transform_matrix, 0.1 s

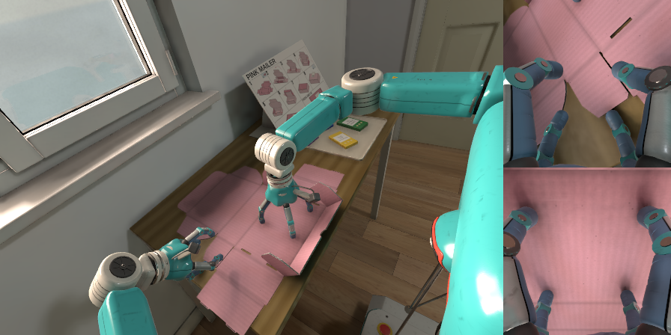R 471 1 753, 0 0 -100, 71 70 0, 119, tips 0 -66 123, 66 0 123, 0 66 123, -67 0 123. L 574 201 779, -1 -77 -64, -100 1 0, 66, tips 0 40 123, 39 0 123, 0 -39 123, -39 0 123. Base. Camera 205 341 1273, 57 -55 -61, -78 -59 -20
right matrix: -0.704 0.710 0.000 0.471 0.710 0.704 0.002 0.001 0.001 0.001 -1.000 0.753; gripper: 0.119; thumb: 0.000 -0.066 0.123; index: 0.066 0.000 0.123; middle: 0.000 0.066 0.123; ring: -0.067 0.000 0.123
left matrix: -0.006 -1.000 -0.006 0.574 -0.643 0.008 -0.766 0.201 0.766 -0.001 -0.643 0.779; gripper: 0.066; thumb: 0.000 0.040 0.123; index: 0.039 0.000 0.123; middle: 0.000 -0.039 0.123; ring: -0.039 0.000 0.123
base: 0.000 0.000 0.000

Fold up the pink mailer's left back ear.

right matrix: -0.702 0.712 0.003 0.470 0.712 0.702 -0.008 0.001 -0.008 -0.004 -1.000 0.736; gripper: 0.115; thumb: 0.000 -0.064 0.125; index: 0.065 0.000 0.125; middle: 0.000 0.065 0.123; ring: -0.063 0.000 0.124
left matrix: -0.007 -1.000 -0.004 0.575 -0.599 0.008 -0.801 0.194 0.801 -0.003 -0.599 0.781; ring: -0.042 0.000 0.124
